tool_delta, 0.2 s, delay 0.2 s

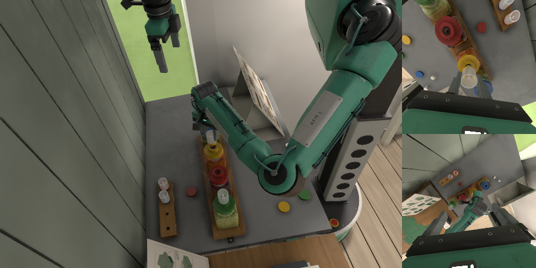R -146 450 691, 0 100 0, 23 0 97, 110. L -68 825 704, -1 100 0, -84 0 54, 35. Base. Camera 1062, -10 75 65, 99 13 0

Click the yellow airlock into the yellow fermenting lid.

R500500500 L501499510500500500467 B500500500
